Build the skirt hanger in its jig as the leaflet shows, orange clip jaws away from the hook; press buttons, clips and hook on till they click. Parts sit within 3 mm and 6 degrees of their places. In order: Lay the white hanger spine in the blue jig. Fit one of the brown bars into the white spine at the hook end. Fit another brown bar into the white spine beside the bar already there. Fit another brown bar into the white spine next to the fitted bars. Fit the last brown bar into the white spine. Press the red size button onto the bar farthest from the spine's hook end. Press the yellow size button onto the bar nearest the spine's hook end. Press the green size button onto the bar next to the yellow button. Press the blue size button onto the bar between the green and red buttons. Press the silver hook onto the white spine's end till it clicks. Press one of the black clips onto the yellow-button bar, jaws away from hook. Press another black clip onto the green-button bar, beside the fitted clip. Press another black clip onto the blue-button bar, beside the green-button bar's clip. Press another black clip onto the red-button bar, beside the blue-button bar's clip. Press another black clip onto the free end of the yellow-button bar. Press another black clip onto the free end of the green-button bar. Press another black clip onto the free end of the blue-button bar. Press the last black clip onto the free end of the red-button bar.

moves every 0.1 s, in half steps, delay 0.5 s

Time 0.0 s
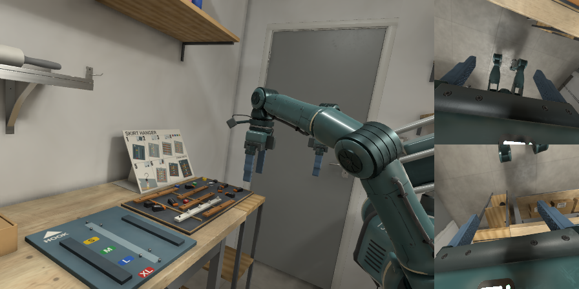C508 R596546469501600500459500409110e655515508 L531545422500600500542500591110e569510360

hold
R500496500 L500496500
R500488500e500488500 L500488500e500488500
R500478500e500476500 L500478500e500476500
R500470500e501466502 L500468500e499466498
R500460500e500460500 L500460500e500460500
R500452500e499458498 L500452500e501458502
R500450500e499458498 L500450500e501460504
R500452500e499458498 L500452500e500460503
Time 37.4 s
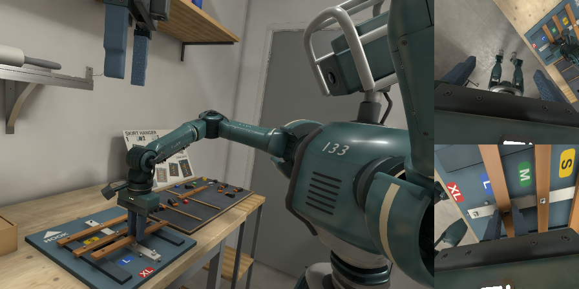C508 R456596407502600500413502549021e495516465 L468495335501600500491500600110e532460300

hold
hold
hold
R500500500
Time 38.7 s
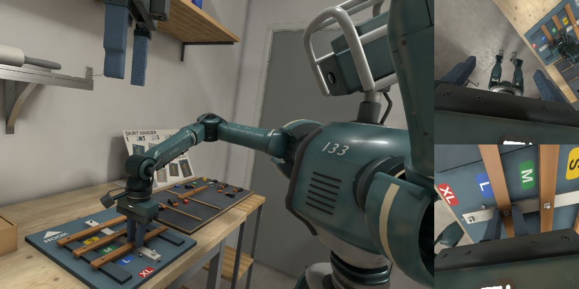C508 R456599407502600500413502549022e495517464 L468495335501600500491500600110e532460300

R500476500
R500450507
R508434540
R517432575500500500500
R524454603498500501500
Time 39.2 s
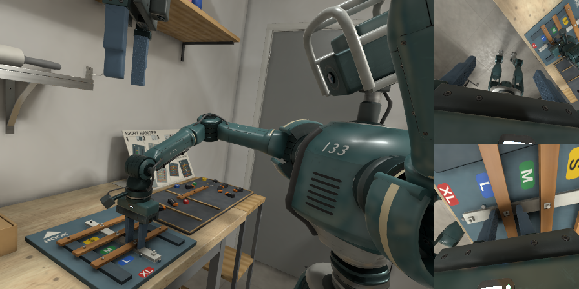C508 R456599407502600500413502549035e495517464 L468495335501600500491500600110e532460300

R527480620
R530496628500498500500e583504585
R530500628500498500500
R529500626
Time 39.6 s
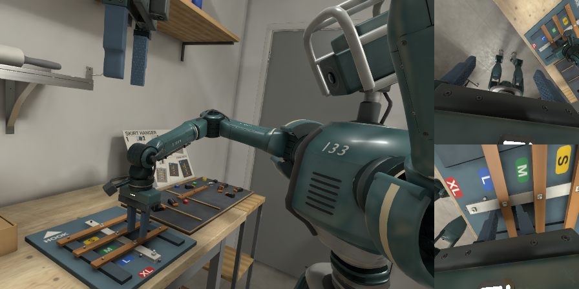C508 R458586415502600500413501549035e500512473 L468495335501600500491500600110e532460300

R529502629500500500500
R529502629500498500500
R530500628500498500500
R529500626
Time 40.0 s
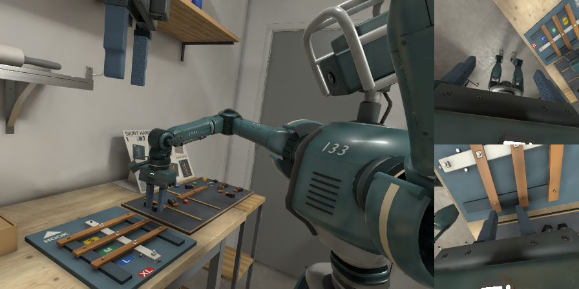C508 R464583442500600499412501548035e519513492 L468495335501600500491500600110e532460300

R529500626
R530500628500500500500
R530502628500498500500
R529502626
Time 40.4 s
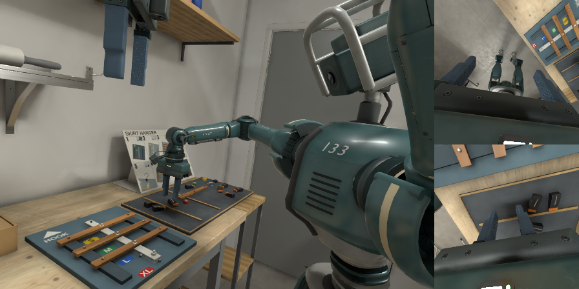C508 R470583471500600498412501547035e538519503 L468495335501600500491500600110e532460300

R528502628501498502500
R527506623
R526516616500500500500
R517530578
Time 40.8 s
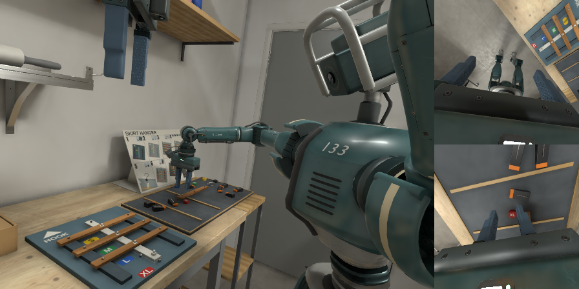C508 R476583496500600497412501547035e552523506 L468495335501600500491500600110e532460300

R508538540
R501526514501498502500
hold
hold
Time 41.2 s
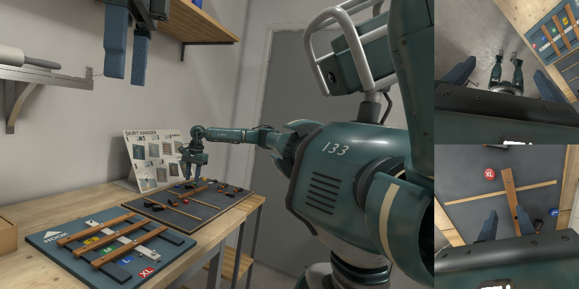C508 R482585524499600496411501546035e555524507 L468495335501600500491500600110e532460300

hold
hold
hold
R499500498
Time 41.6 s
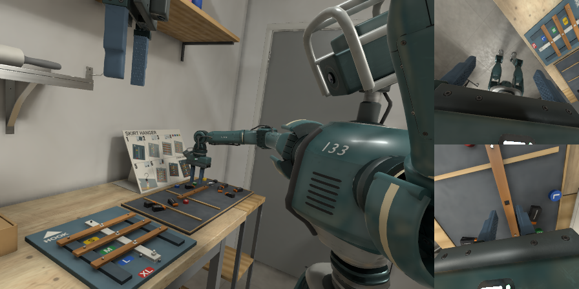C508 R484591532498600496411500545035e554524507 L468495335501600500491500600110e532460300

R498500497
hold
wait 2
R500520500
R500538500
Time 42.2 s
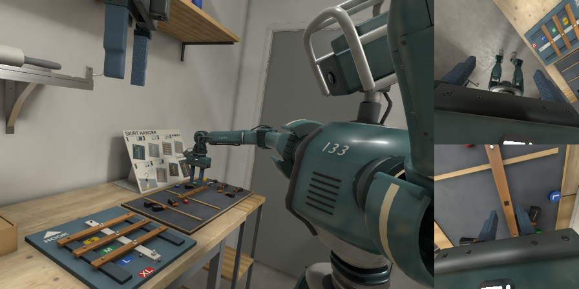C508 R484590532498600496411500545035e554524507 L468495335501600500491500600110e532460300

R500544500501498502500
R500540500
R502530499
R502518499
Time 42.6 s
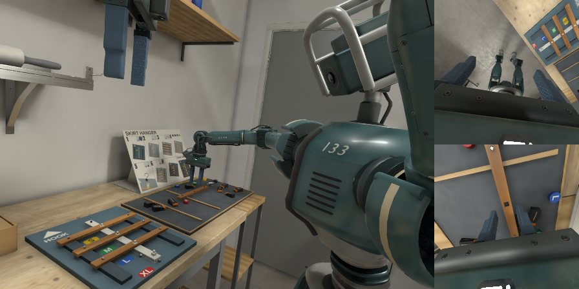C508 R484593531498600496411500545035e554524507 L468495335501600500491500600110e532460300

R500508500
hold
hold
R500500500500500500477
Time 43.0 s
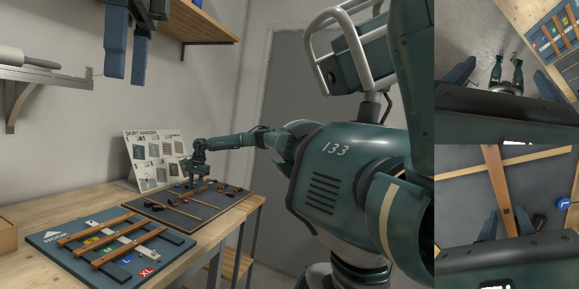C508 R484601531498600497410499545035e552524507 L468495335501600500491500600110e532460300

hold
hold
hold
hold
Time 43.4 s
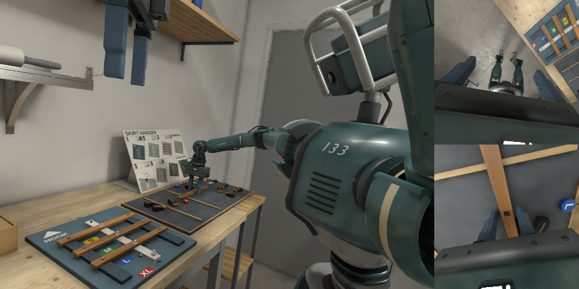C508 R484602531498600497411499545035e552524506 L468495335501600500491500600110e532460300

hold
hold
hold
R500476500
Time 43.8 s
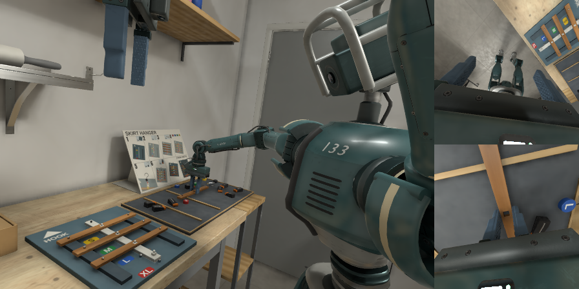C508 R484602531498600497411499545021e552524506 L468495335501600500491500600110e532460300

R499450496
R495426471500502500500
R493418442
R492440410
R488470386500502497500
R486490374
R485498373
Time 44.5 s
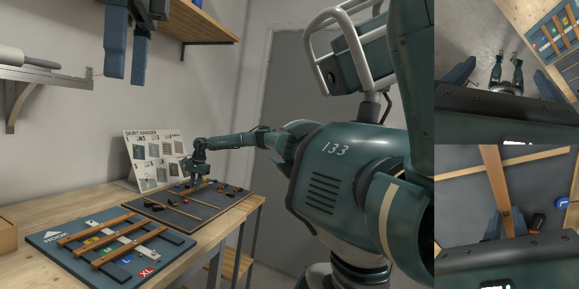C508 R484594530497600497411499545021e555524507 L468495335501600500491500600110e532460300

R487502371
R487502371
R487500371497502500500
R487500369
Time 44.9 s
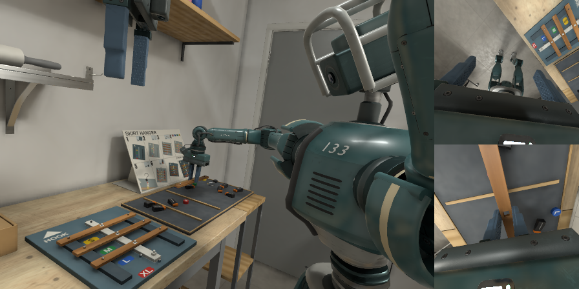C508 R482583509498600498411499546021e557524507 L468495335501600500491500600110e532460300

R487500371e428482482 Le500500500
R487502371500502500500
R485498373500502500500
R490502372
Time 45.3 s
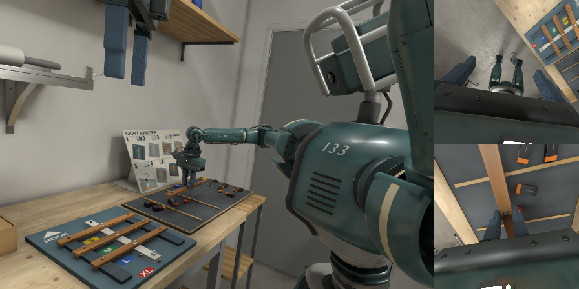C508 R479583481499600498411500546021e549523506 L468495335501600500491500600110e532460300

R487500371e409480447
R488500373499502498500
R486498374
R488502376
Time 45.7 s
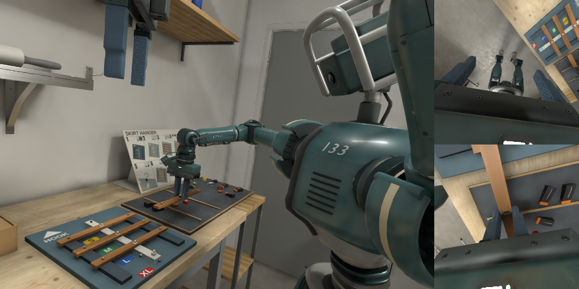C508 R476583453499600499412500547021e531519500 L468495335501600500491500600110e532460300

R489516380
R490530392500502500500
R492542430
R496544472
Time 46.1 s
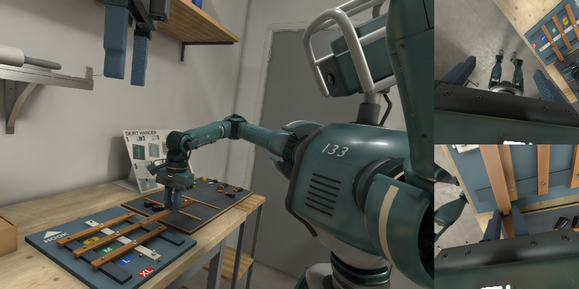C508 R474583424500600499412501548021e510515485 L468495335500600500491500600110e532460301

R499528496
R501510502
hold
hold
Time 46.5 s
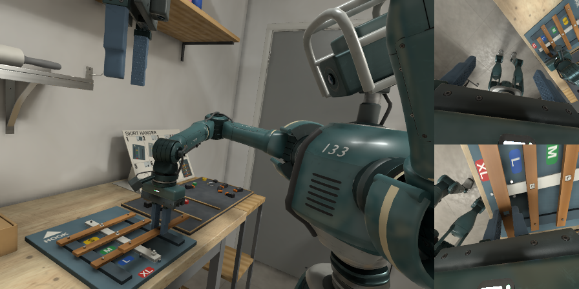C508 R471589399501600499413501549021e496518468 L468495335501600500491500600110e532460301

hold
hold
hold
hold
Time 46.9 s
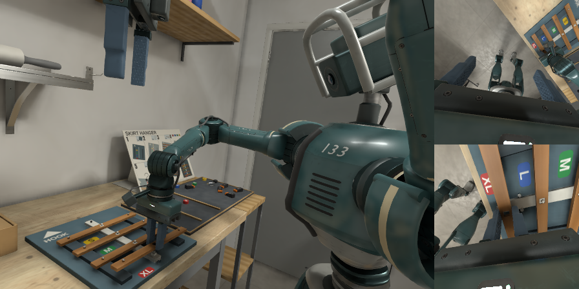C508 R471593398501600499413501549021e496520467 L468495335501600500491500600110e532460301

R500500503
Re500492500
R500500500
hold
R500506500
R499514498
R499518498
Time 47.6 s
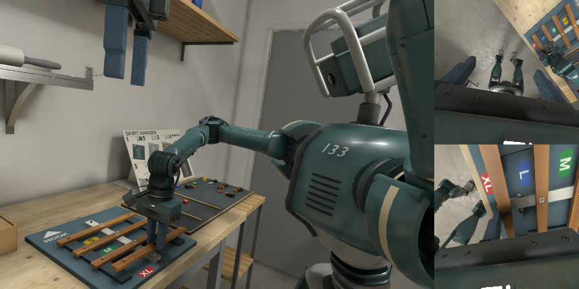C508 R471593399501600499413501549021e496519468 L468495335501600500491500600110e532460300

R500518500
R500518500
R500516500
R500512500
